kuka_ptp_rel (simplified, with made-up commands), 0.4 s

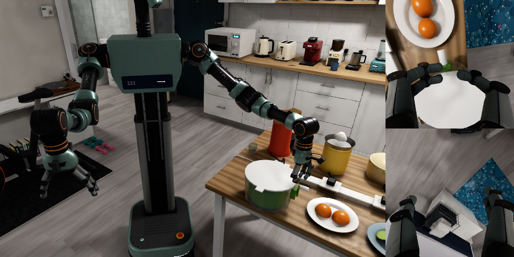R joints 57 0 58 0 -115 -90, 657 -237 329, 0 0 -100, 0 100 0, 126, tips 0 -75 146, 12 74 147, -12 74 147. L joints 26 44 58 39 -86 102, 515 602 168, 10 3 -99, 56 -83 3, 24, tips 0 21 129, 12 -20 131, -12 -20 131. Torso joints 808. Camera 1324 54 858, -88 11 -46, 13 99 -1

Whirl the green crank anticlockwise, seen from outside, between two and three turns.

R: PTP_REL {A1 -0.24, A2 -0.07, A3 -0.19, A4 -0.04, A5 0.43, A6 0.04}
L: PTP_REL {A1 0.26, A2 2.52, A3 4.65, A4 2.09, A5 -4.56, A6 2.10}
SET_torso({t1 -35.6})
